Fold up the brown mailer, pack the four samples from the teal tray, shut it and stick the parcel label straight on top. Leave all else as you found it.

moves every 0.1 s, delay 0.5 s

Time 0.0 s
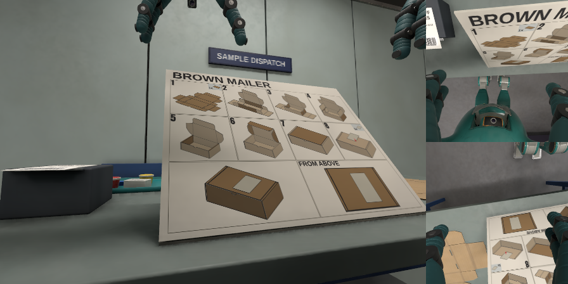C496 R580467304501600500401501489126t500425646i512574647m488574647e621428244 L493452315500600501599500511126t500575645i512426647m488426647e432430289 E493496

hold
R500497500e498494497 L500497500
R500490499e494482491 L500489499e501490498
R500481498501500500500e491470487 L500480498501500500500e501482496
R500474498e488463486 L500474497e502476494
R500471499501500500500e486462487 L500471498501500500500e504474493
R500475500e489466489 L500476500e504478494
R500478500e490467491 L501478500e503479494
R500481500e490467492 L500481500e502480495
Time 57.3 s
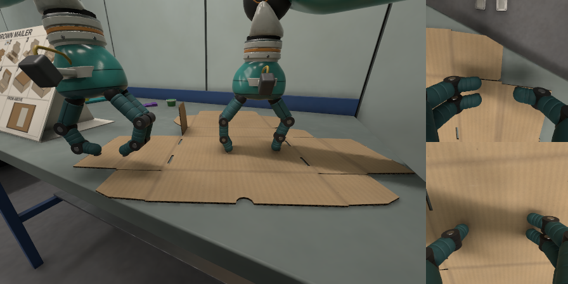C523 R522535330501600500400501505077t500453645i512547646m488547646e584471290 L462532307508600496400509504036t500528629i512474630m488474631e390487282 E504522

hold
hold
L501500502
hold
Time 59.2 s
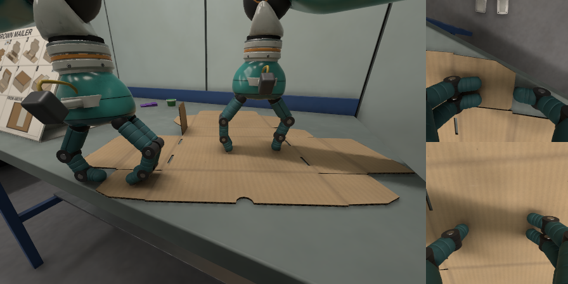C523 R522535330501600500400501505077t500453645i512547646m488547646e584471290 L467538305507600495400508504037t500528630i512474630m488474631e393491283 E504522

L502492501t500496499
L503491501
L504489501t500495498
L505488501t500495498
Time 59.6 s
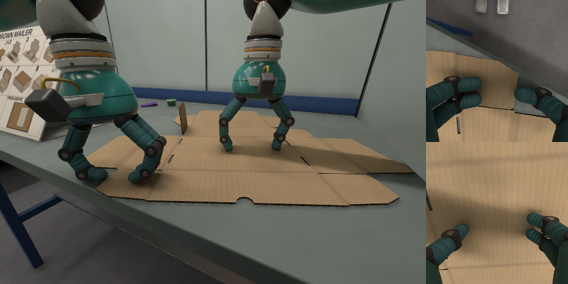C523 R522535330501600500400501505077t500453645i512547646m488547646e584471290 L467536305508600495400508504038t500530630i512474630m488474631e393491283 E504522

L506489501t500494498
L505494501
L502498501t500494498
L494500501500500498500
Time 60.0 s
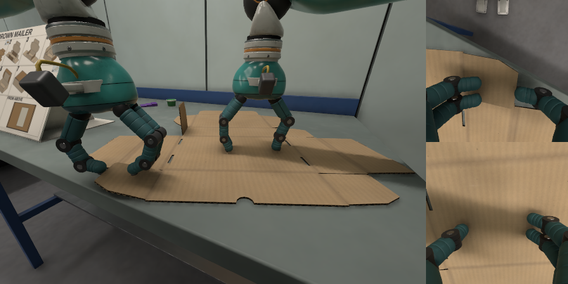C523 R522535330501600500400500505077t500453645i512547646m488547646e584471290 L468533305507600495400508504038t500529630i512474630m488474631e394489284 E504522

L487502502500500496500
L486513502499500496500t500499500
L489522501499500496500t500503501
L494517501
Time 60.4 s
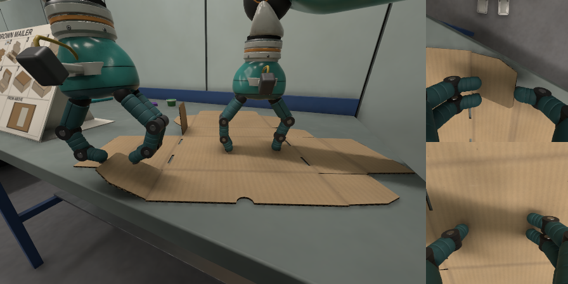C523 R522535330501600500400501505077t500453645i512547646m488547646e584471290 L468529305507600495400508503036t500528630i512474630m488474631e395487285 E504522

Lt500503501
hold
hold
L504503501500500498500
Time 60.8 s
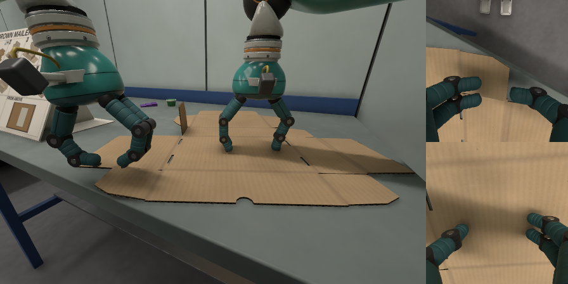C523 R522535330500600500400500505077t500453645i512547646m488547646e584471290 L464534305513599495401513503033t500524629i512474630m488474631e388489280 E504522

L508505501500500496500
L509504500500500496500
L508501500
L506495501500500497500
L504490502500500494500
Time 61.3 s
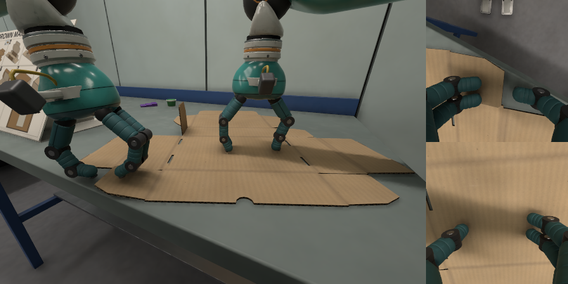C523 R522535330500600500400500505077t500453645i512547646m488547646e584471290 L463536305515599495401515503036t500527630i512474630m488474631e387490279 E504522

L503487501499499490500
L503486501499499488500t500498499
L504485501500500487500
L505484501500500488500
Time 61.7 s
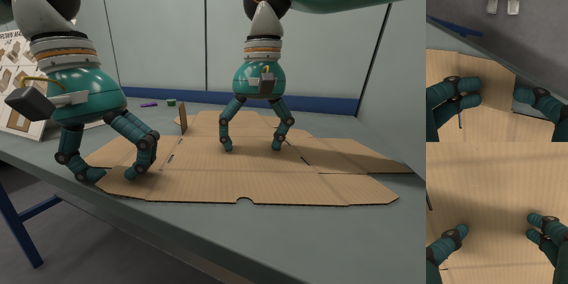C523 R522535330500600500400500505077t500453645i512547646m488547646e584471290 L467535305521598495402521504037t500528630i512474630m488474631e388491279 E504522

L508483501499499489500t500498499
L512482501499499490500
L518484501499500493500t500498500
L524487501
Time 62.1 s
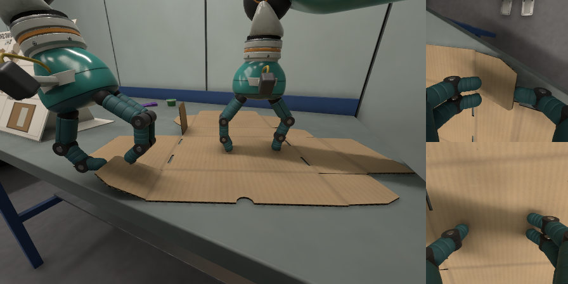C523 R522535330500600500400500505077t500453645i512547646m488547646e584471290 L468529305536593495407536503037t500528630i512474630m488474631e383491274 E504522

L528496500500500504500
L531506499500500509500
L534514499500501513500
L535518499501501515500
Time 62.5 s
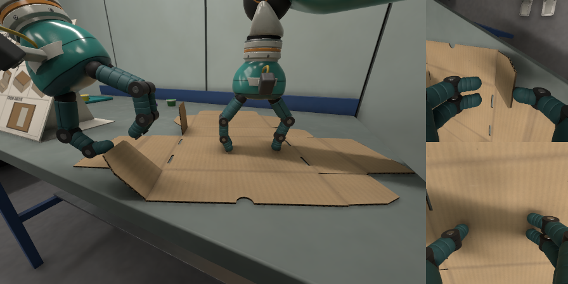C523 R522535330501600500400501505077t500453645i512547646m488547646e584471290 L474522305548587494413549502036t500527629i512474630m488474631e383491274 E504522

L532522499501501513500
L527525500500500509500
L518524500500500507500t500501500
L511520500500500505500t500501501
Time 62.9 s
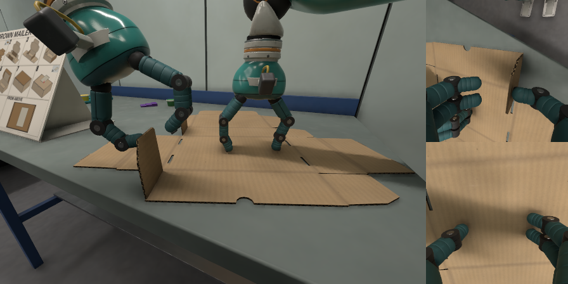C523 R522535330501600500400501505077t500453645i512547646m488547646e584471290 L486523304538592494408538502035t500526629i512474630m488474631e397491285 E504522

L505512500
L501502501500500501500
L499484501500500501500
L496464502500500501500
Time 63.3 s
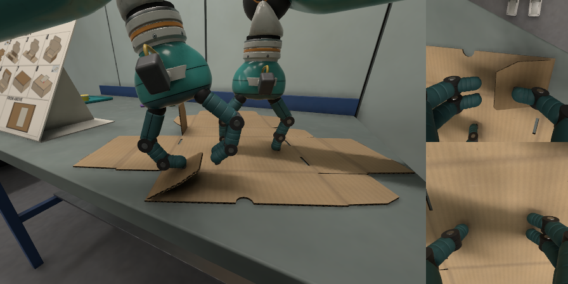C523 R522535330501600500400501505077t500453645i512547646m488547646e584471290 L497533304523597494403523503035t500526629i512474630m488474631e413494293 E504522

L489454504500500502500t500501501
L482460505500501503500t500500499
L469478509500501503500t500500499
L458494513500500503500
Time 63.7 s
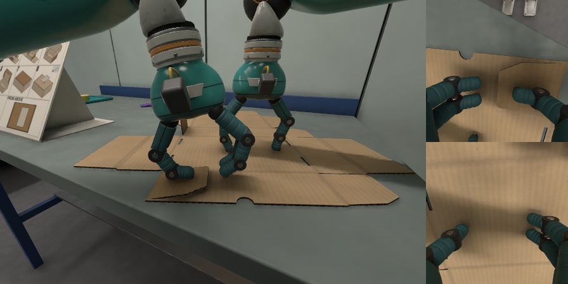C523 R522535330500600500400500505077t500453645i512547646m488547646e584471290 L498533303520598495402520503036t500527630i512474630m488474631e415493294 E504522

L452502515
L452503516499500502500
L453504517500500503500
L453507519500500503500
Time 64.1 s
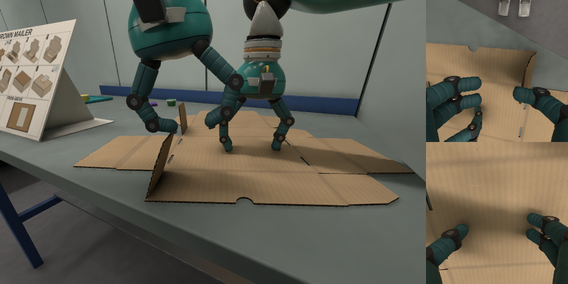C523 R522535330500600500400500505077t500453645i512547646m488547646e584471290 L490516306516599495401516504036t500527629i512474630m488474631e411483295 E504522

L457512522500500503500e477494484
L462517526500500503500
L469522528
L474525530
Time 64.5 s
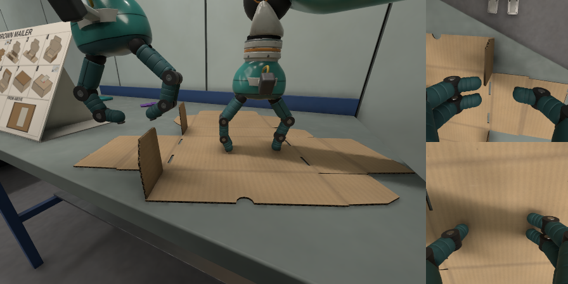C523 R522535330500600500400500505077t500453645i512547646m488547646e584471290 L469517312513599495401513503036t500527629i512474630m488474631e396481287 E504522

L477527531500500501500
L480525528500500502500
L488516517
L496506507
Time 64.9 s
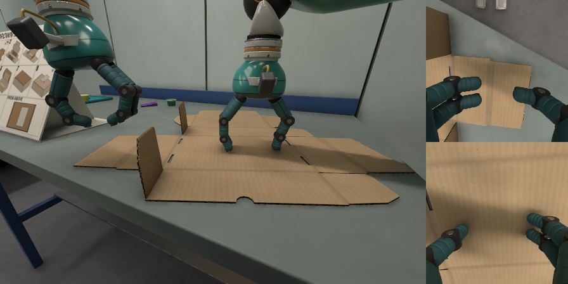C523 R522535330500600500400500505077t500453645i512547646m488547646e584471290 L452523322510599495401510504036t500527629i512474630m488474631e388480282 E504522

hold
hold
hold
hold
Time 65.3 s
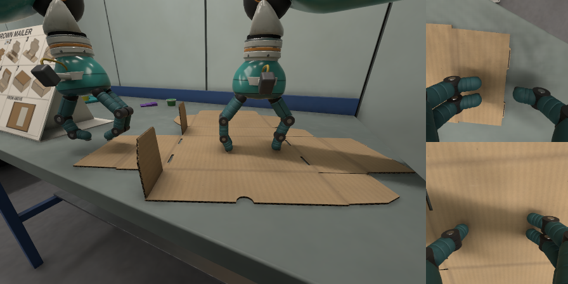C523 R522535330501600500400501505077t500453645i512547646m488547646e584471290 L444533333509599494400509504036t500527629i512474630m488474631e389484282 E504522

L504509501
L507517501500500501500
L508514501
L508504501
L508501501
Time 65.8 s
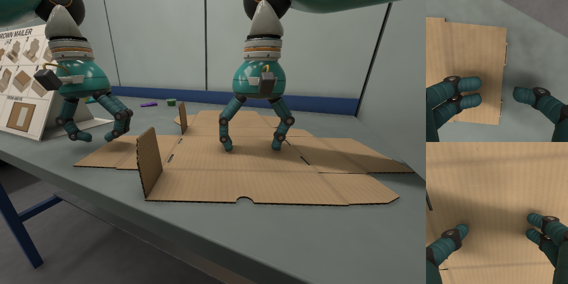C523 R522535330500600500400500505077t500453645i512547646m488547646e584471290 L444533333509599495400509504036t500527629i512474630m488474631e389484282 E504522

L507501500m500499500
L504501501
L503501501
L502499501
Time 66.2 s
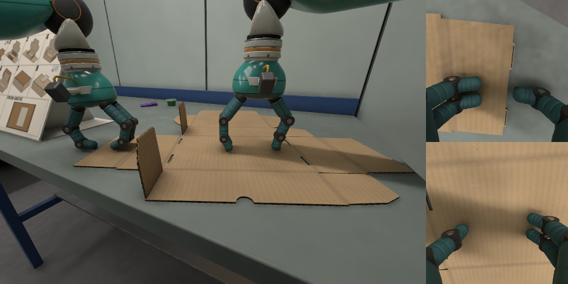C523 R522535330500600500400500505077t500453645i512547646m488547646e584471290 L446537334508600495400508503035t500527629i512474630m488475630e391486283 E504522

L502496501t500498500
L502493501t500497500
L503491501t500496500
L503490501
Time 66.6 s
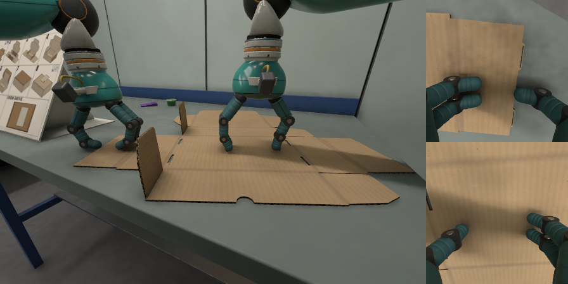C523 R522535330500600500400500505077t500453645i512547646m488547646e584471290 L448537334507600495400508504037t500529629i512474630m488474630e392486284 E504522

L504489501t500495499
L506488501
L507488501t500494498
L506493501t500493497
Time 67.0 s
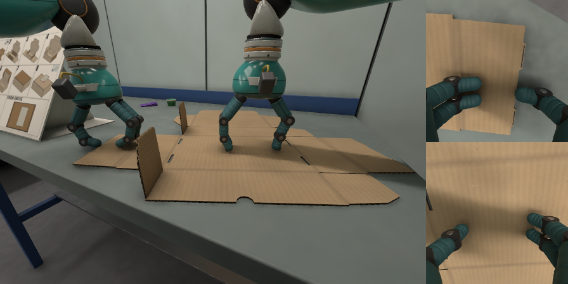C523 R522535330500600500400500505077t500453645i512547646m488547646e584471290 L449535333508600495400508503038t500530630i512474630m488474630e392485284 E504522

L503498501
L493499501500500498500t500499499
L485501502500500497500t500503500
L485512502500500496500t500503501
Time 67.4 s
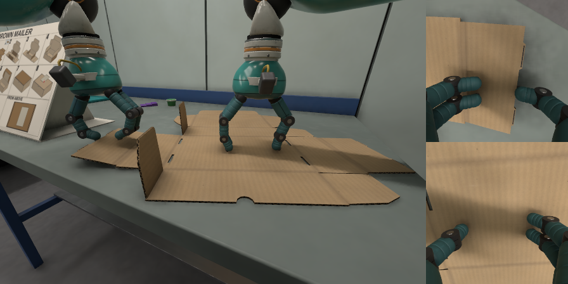C523 R522535330501600500400500505077t500453645i512547646m488547646e584471290 L450530333507600495400507503039t500530631i512474630m488474630e393483285 E504522

L489522501500500496500
L495517501
L499507501
hold
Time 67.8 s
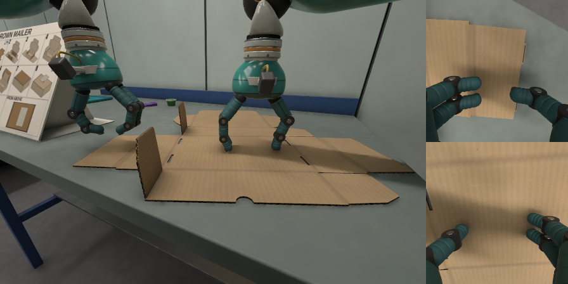C523 R522535330501600500400501505077t500453645i512547646m488547646e584471290 L447529334510599495401510504034t500525629i512474630m488474630e391483283 E504522

hold
L503505500500500503500
L506509500500500506500
L508507501500500505500
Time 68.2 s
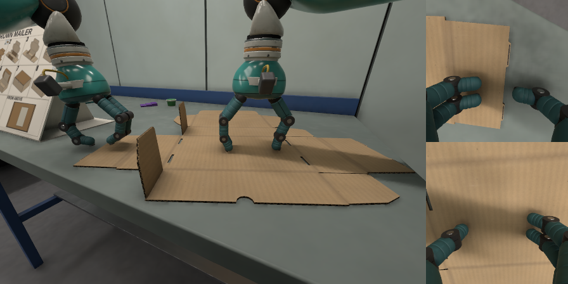C523 R522535330500600500400500505077t500453645i512547646m488547646e584471290 L445535334514599495401514504035t500527629i512474630m488474630e388486281 E504522

L507502501
L507502501
L507502501
L506502501t500501501m500499501
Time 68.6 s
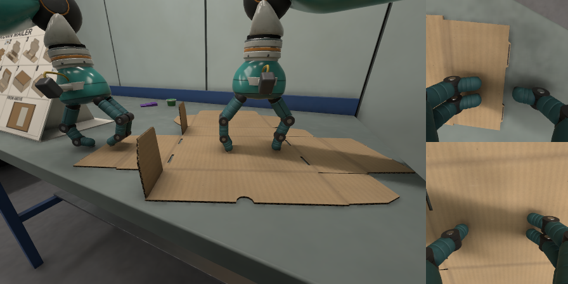C523 R522535330500600500400500505077t500453645i512547646m488547646e584471290 L445537333511599495401511504035t500527629i512474630m488474630e390486282 E504522

L506502500
hold
Lt500497500
Lt500496500
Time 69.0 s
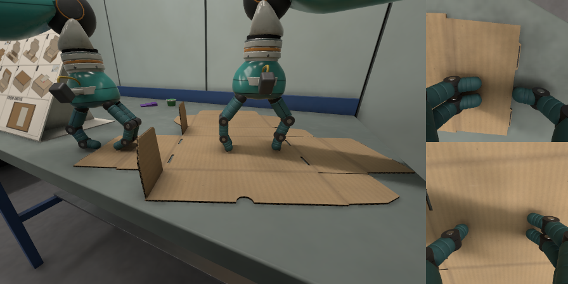C523 R522535330500600500400500505077t500453645i512547646m488547646e584471290 L448537334507600496400508504036t500527629i512474630m488474630e392487284 E504522

Lt500495500
Lt500494499
L504501501t500493499
L504498501
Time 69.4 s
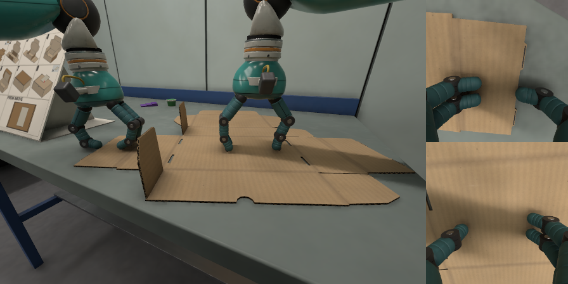C523 R522535330500600500400500505077t500453645i512547646m488547646e584471290 L449537334507600496400507504039t500530630i512474630m488473631e392487284 E504522

L504496501t500492499
L504495500
Lt500492497
L504498501t500492497
hold
Lt500492496
hold
R501512499
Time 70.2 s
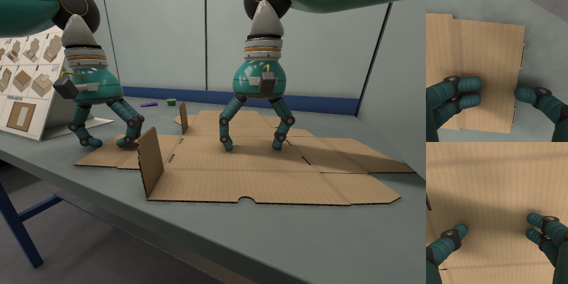C523 R522535330500600500400500505079t500451645i512547646m488547646e584471290 L449536333507600496400507504038t500529631i512474630m488473631e392486284 E504522

R501514499 L504499501
L507493501500501502500
L510485500500501505500
R502514499 L515481500500500505500
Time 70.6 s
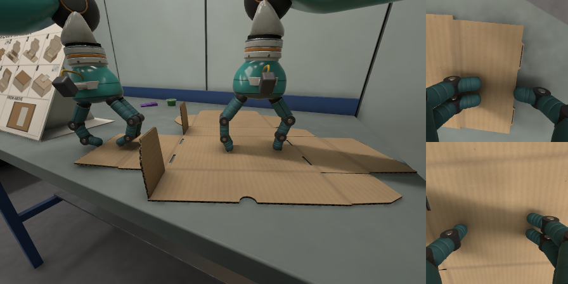C523 R522535330500600500400500505079t500451645i512547646m488546646e584471290 L449535333507600495400507503037t500528630i512474630m488473631e392486284 E504522

L517482500500500503500
L513490500499501501500
L509498501499501500500t500492496
L506502501
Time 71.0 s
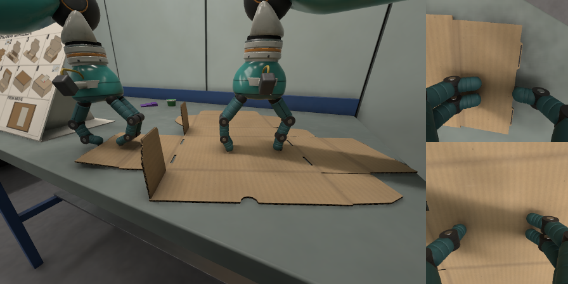C523 R522535330500600500400500505079t500450645i512546646m488546646e584471290 L450533333504600496400505504036t500527630i512474630m488473631e394484286 E504522

Lt500492497
Lt500492498
L505502501
L500499501500501497500t500492499
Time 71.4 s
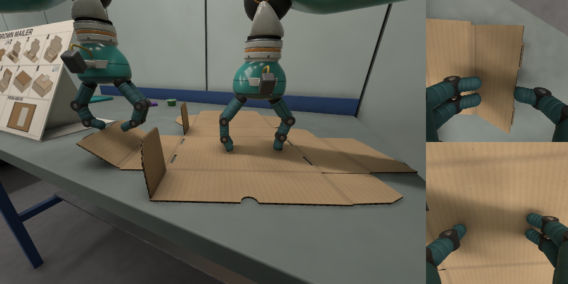C523 R522535330500600500400500505079t500450645i512546646m488546646e584471290 L453527333499600496400500504037t500528629i512474630m488473631e398482289 E504522

L493495501500500495500e488494493
L488501502499500491500
L486511502499500486500t500500501
L486521502499499484500t500505502
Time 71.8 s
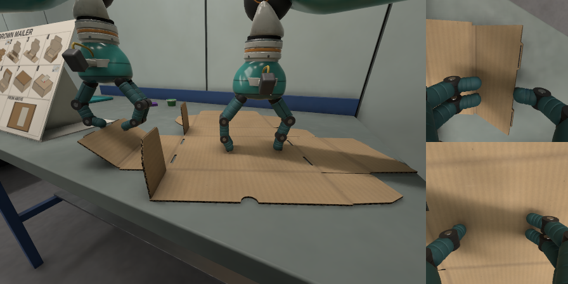C523 R522535330500600500400500505079t500450645i512546646m488546646e584471290 L453527333499600496400499504036t500527628i512474630m488473631e398482289 E504522

L488524502500499483500t500506502
L493518502500499488500t500505501
hold
L500502502500500499500
